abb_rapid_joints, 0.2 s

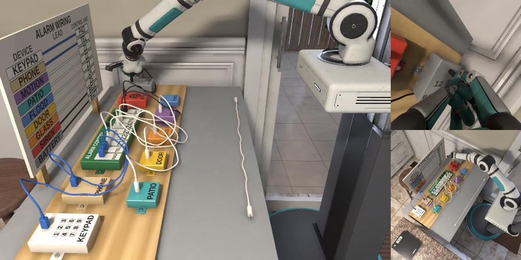R joints 14 63 63 -56 41 132, 787 -318 931, 25 -62 -74, -36 -77 53, 17, tips 0 32 87, 7 -2 144, -6 -9 126, -3 6 144, 18 4 103. Torso joints 733. Base. Camera 459 944 1377, 4 -87 -49, -100 -4 -1
MoveAbsJ [13.7,63.2,62.8,-55.8,41.3,132.1], vmax, fine, tool0;
g_MoveTo 16.6;
Set_thumb [0.0,31.8,87.1];
Set_index [7.0,-2.2,144.2];
Set_middle [-5.7,-8.9,126.4];
Set_ring [-3.5,5.6,143.7];
Set_little [18.1,4.4,103.2];
Set_torso [733.4];
Set_base [0.0,0.0,0.0];

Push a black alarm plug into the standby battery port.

MoveAbsJ [13.9,62.7,63.0,-55.3,41.3,131.5], vmax, fine, tool0;
g_MoveTo 21.3;
Set_thumb [0.0,27.8,100.1];
Set_index [-5.0,3.8,135.2];
Set_middle [-12.3,-17.1,112.4];
Set_ring [5.1,-5.8,133.7];
Set_little [19.8,6.4,93.3];
